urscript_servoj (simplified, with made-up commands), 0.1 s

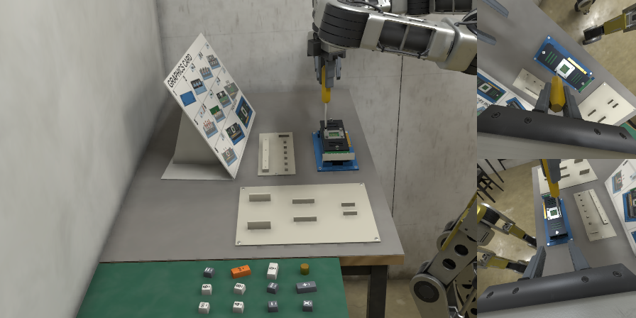R joints 83 15 -84 61 -54 80 100, 477 41 154, -37 60 -71, 85 53 0, 44. L joints 113 47 -106 110 -75 85 -63, 412 182 194, 1 -1 -100, -83 55 -1, 22. Torso joints 432. Base. Camera -238 1463 722, 53 -71 -46, -82 -57 -7
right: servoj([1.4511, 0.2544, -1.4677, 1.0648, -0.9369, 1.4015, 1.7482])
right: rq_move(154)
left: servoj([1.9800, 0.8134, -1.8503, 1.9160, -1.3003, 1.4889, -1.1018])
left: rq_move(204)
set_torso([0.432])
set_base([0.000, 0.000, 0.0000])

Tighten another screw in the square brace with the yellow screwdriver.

right: servoj([1.4509, 0.2525, -1.4678, 1.0617, -0.9369, 1.4024, 1.7475])
left: servoj([1.9805, 0.8091, -1.8569, 1.9166, -1.3099, 1.4890, -1.0771])
left: rq_move(254)
set_base([0.000, 0.000, -0.0001])
